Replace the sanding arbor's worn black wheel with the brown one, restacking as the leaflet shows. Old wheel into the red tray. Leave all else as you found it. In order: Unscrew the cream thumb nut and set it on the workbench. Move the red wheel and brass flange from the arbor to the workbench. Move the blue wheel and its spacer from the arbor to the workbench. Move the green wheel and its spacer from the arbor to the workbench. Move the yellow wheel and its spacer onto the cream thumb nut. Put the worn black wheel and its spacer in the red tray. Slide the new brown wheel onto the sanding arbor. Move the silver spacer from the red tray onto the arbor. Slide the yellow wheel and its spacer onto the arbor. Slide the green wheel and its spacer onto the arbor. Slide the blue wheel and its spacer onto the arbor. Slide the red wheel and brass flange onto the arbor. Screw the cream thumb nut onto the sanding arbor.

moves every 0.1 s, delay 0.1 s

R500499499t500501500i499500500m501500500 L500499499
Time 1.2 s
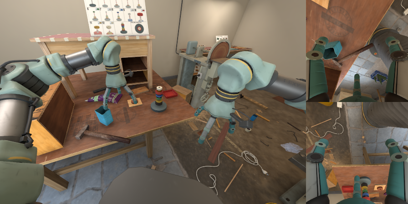C537 R558584321500600500402500521142t500418647i571541647m429541647e618543288 L457579361500600500598500479142t500582647i571459647m429459647e401535321 E512537

R502493499500503500500t500509500i492496500m508496500 L499498490
R506484499500507500500t500512500i490494500m510494500 L498496477
R511478500500513500500t500511500i491494500m509494500 L495496458
R515476500501519500500t500507499i491495499m509495499 L493496442
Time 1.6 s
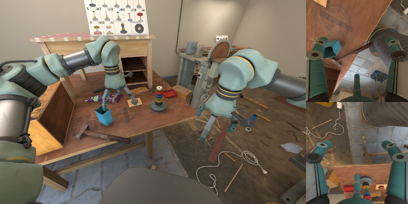C537 R559582321500600500403500525127t500429647i562536647m438536647e618542287 L457578358500600500598500479142t500582647i571459647m429459647e400535320 E512537

R518482501500522500500t500506500i491495500m509495500 L493497438
R520489501500524500500t500505500i491495500m509495500 L494498445
R521495502500524500500t500506500i490494500m510494500 L496499462
R521499502500525500500t500507500i490494500m510494500 L498499479
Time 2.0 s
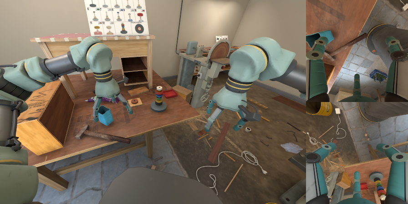C537 R565577322500600500412500547105t500437647i551530647m449530647e620538285 L455578340500600501598500479142t500582647i571459647m429459647e392536315 E512537

R521499502500525500500t500508500i490494500m510494500 L499499491
R521499502500525500500t500508500i490494500m510494500
R521499502500524500500t500508500i490494500m510494500
R521499501500524500500t500508500i496497500m504497500
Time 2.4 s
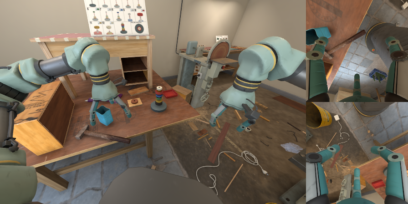C537 R572577323500600500429500570079t500446647i539522647m461522647e623540281 L454578337500600500598500479142t500582647i571459647m429459647e390537314 E512537

R520499501500524500500t500509500i496498500m504498500
R520499502501524499500t500512500
R518499502501522499500t500503500i493496499m507496499
R515499501500519500500t500511497i482490494m518490494
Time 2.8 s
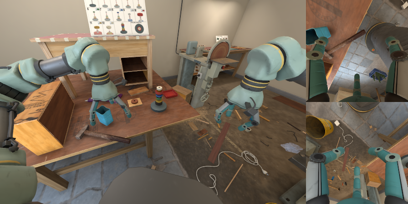C537 R578577324500600500450500586064t500459647i534520647m466520647e626541278 L454578337500600500598500479142t500582647i571459647m429459647e390537314 E512537

R511499500500513500500t500504499i497498499m503498499
Rt500502500i506503501m494503501
hold
Rt500499501
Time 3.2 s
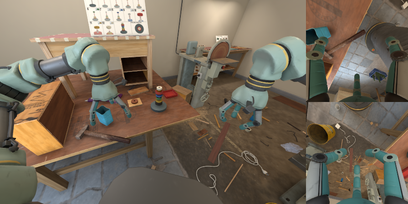C537 R581577324500600500463500593054t500463646i530517646m470517646e627541276 L454578337500600500598500479142t500582647i571459647m429459647e390537314 E512537

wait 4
R500498498 L500498498
hold
L501497498
R500498498 L501498498
hold
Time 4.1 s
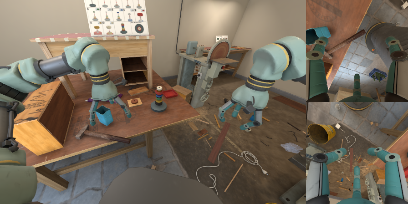C537 R582577324500600500463500593060t500462647i533519646m467519646e627541276 L455578336500600500598500479142t500582647i571459647m429459647e390537314 E512537

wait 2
B501499503
B504496511
B509492522
B515487534
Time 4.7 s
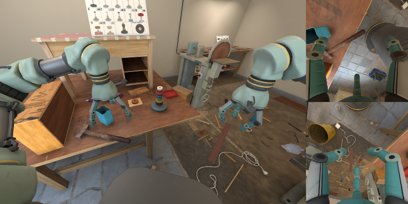C537 R582576324500600500463500593060t500462647i533519646m467519646e628541277 L455578336500600500598500479142t500582647i571459647m429459647e391537314 E512537

B520484545
B524480555
B528478564
B531475572
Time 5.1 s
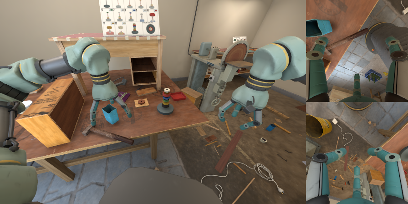C537 R582577324500600500463500593060t500462647i533519646m467519646e627541277 L455578337500600500598500479142t500582647i571459647m429459647e391537314 E512537

B534474578
B536472582
B537471585
B537471586
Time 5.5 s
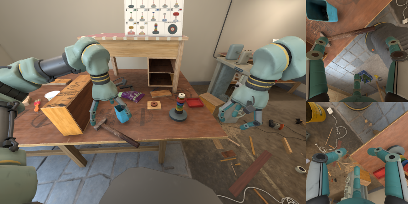C537 R582577324500600500463500593060t500462647i533519646m467519646e627541277 L455578337500600500598500479142t500582647i571459647m429459647e391537314 E512537

B537471585
B536472583
B535473579
B532475573
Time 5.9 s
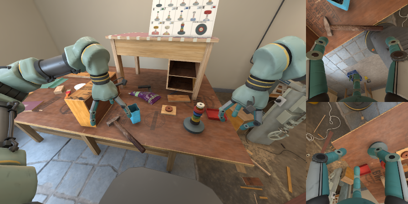C537 R582577324500600500463500593060t500462647i533519646m467519646e627541276 L455578336500600500598500479142t500582647i571459647m429459647e390537314 E512537

B529477565
B524480557
B520483548
B515487537
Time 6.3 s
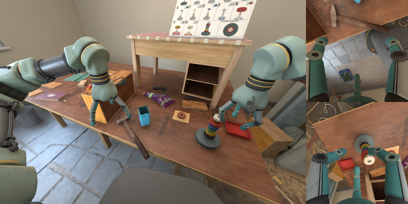C537 R581577324500600500463500593060t500462647i533519646m467519646e627541276 L455578336500600500598500479142t500582647i571459647m429459647e390537313 E512537

B511491525
B506495513
hold
hold
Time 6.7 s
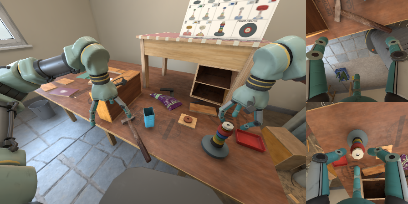C537 R581577324500600500463500593060t500462647i533519646m467519646e627541276 L455578336500600500598500479142t500582647i571459647m429459647e390537313 E512537

hold
E490499
E464496
E430493
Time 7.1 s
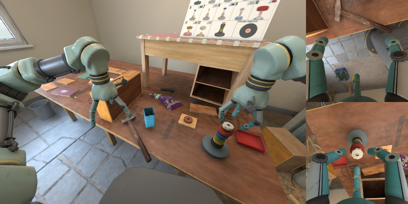C537 R581576324500600500462500593060t500462647i533519646m467519646e627541277 L454578336500600500598500479142t500582647i571459647m429459647e390537313 E512537

E399490
E382488
E386488
E410491
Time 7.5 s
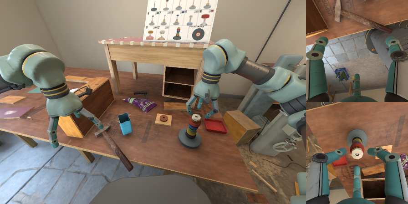C535 R546577345500600500434500575060t500462647i533519646m467519646e605542315 L422578315500600500599500512142t500582647i571459647m429459647e369537272 E493535

hold
hold
hold
hold
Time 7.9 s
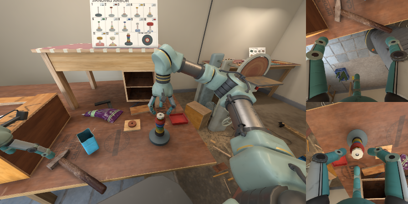C533 R510578353500600500415500552060t500462647i533519646m467519646e575542343 L401579287500600500591500542142t500582647i571459647m429459647e363538231 E476533

hold
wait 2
R500509505t500501500i499499500m501500500
R500520510t500506499i493496499m507496499
R500530511t500503500i497499500m503499500
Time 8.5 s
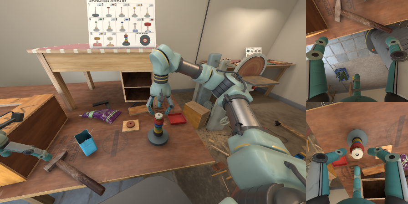C533 R509578354500600500414500551059t500462647i533519646m467519646e574543343 L400579286500600500591500542142t500582647i571459647m429459647e363538230 E475533

R501532508t500507498i491495498m509495498
R501525504t500505501i496498501m504498501
R501515501t500506501i496498501m504498501
R500506500t500507498i491495497m509495497
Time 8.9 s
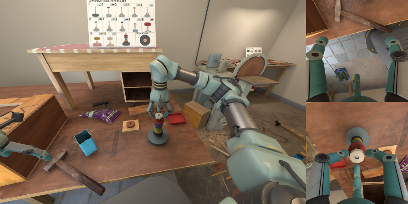C533 R509588357500600500414500551043t500470646i525515645m475515645e575549344 L400579286500600500591500542142t500582647i571459647m429459647e363538229 E475533

Rt500502500i498499500m502499500
hold
R500499499500499500500t500508498i491495497m509495497
R501499499500493500500t500517493i480489490m520488490
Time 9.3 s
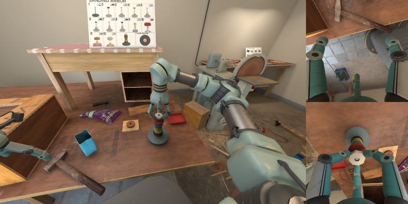C533 R508590357500600500414500551038t500473647i523513646m476514646e575550344 L400579286500600500591500542142t500582647i571459647m429459647e363538230 E475533

R501499499500485500500t500518492i479488489m522487489
R500499499500474500500i479488489m522488489
R500498499500463500500t500518492i479486488m524489488
R501498499500450500500t500519491i479483487m527490486
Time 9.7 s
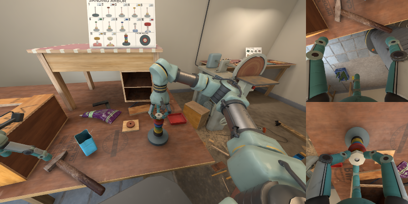C533 R508590357500600500406500535034t500475645i519515645m476509645e575550344 L400579286500600500591500543142t500582647i571459647m429459647e363538229 E475533

R501498499500440500500i481481487m529493486
R500498499500434500500i482478487m530496486
R500498499500431500500t500518492i483478487m530497486
R500498498500430500500
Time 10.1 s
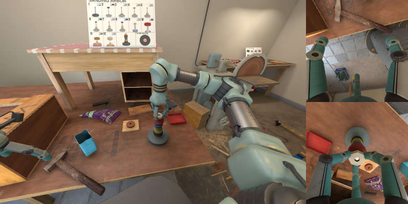C533 R508590357500600500404500472033t500476645i520514645m477509645e576546343 L400579286500600500591500542142t500582647i571459647m429459647e363538229 E475533

R501498497500430500500
R501498497500431500500i477482486m525493487
R502498497500431500500
R502498497500431500500
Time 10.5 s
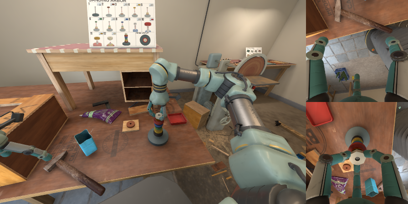C533 R508590357500600500451500413033t500476645i523513646m480511645e576542342 L400579286500600500591500542142t500582647i571459647m429459647e363538229 E475533

R502498498500431500500
R502498498500431500500
R502498498500431500500
R502498499500431500500
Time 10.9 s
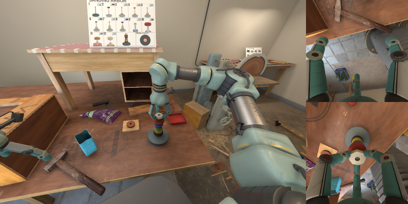C533 R508590357500600500525500403033t500476645i523513646m480511645e577538342 L400579286500600500591500542142t500582647i571459647m429459647e363538229 E475533

R502498499500431500500
R502498500500431500500
R502498500500431500500
R502498500500431500500
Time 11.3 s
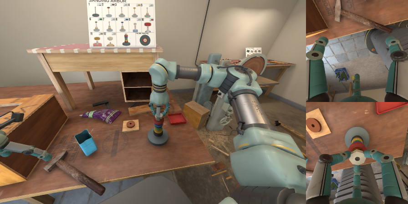C533 R508590357500600500585500448033t500476645i523513646m480511645e577535341 L400579286500600500591500542142t500582647i571459647m429459647e363538230 E475533

R502498500500431500500m525494488
R501498500500431500500
R501498501500431500500
R501498501500431500500
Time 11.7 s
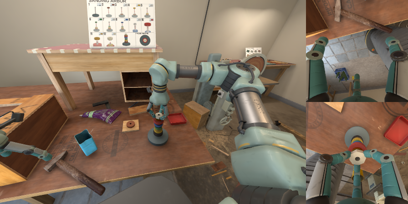C533 R508590357500600500598500522033t500476645i523513646m480512645e577532340 L400579286500600500591500542142t500582647i571459647m429459647e363538230 E475533

R500498501500431500500
R500498501500431501500
R500498500500431500500
R499498500500431500500
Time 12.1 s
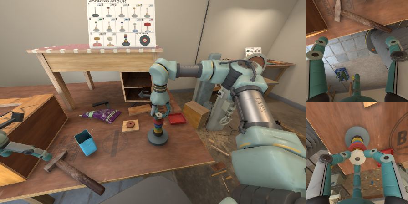C533 R509590357500600500555500583033t500476645i523513646m480512645e576530339 L400579286500600500591500542142t500582647i571459647m429459647e363538230 E475533

R499498500500435500500t500514494i481486490m518493491
R499498500500452500500t500505499i493495498m507498498
R499497499t500499500i501500500m500501500
Rt500498500i502501500m499502500
